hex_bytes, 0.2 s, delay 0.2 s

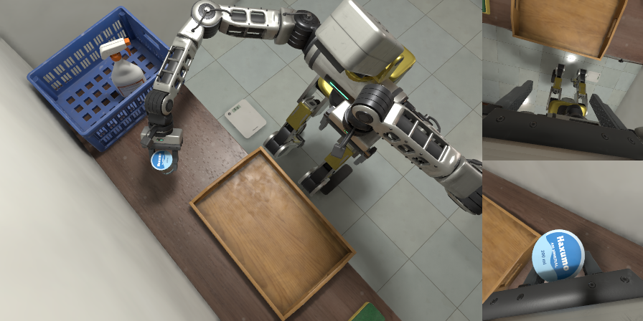R -222 1017 302, -4 79 -61, -100 0 7, 53. L 255 802 298, 0 100 0, -66 0 75, 110. Camera 1160, 1 95 30, 100 -1 0

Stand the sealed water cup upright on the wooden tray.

8BF5F089C82B7FC7BB8C0800800800800800800000
